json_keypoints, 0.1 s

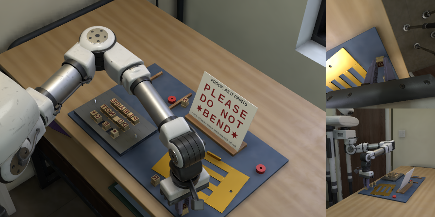R 493 -305 34, 0 0 -100, -92 40 0, 16. Base. Camera -46 -636 1036, 56 41 -72, 59 -81 0
{"arm": {"points": [493.3, -304.3, 153.8, 509.2, -311.7, 33.8, 476.3, -297.4, 33.9]}, "base": [0.0, 0.0, 0.000]}

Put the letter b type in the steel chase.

{"arm": {"points": [493.3, -304.4, 158.9, 501.9, -308.7, 38.9, 483.6, -300.7, 39.0]}, "base": [0.2, 0.0, 0.000]}
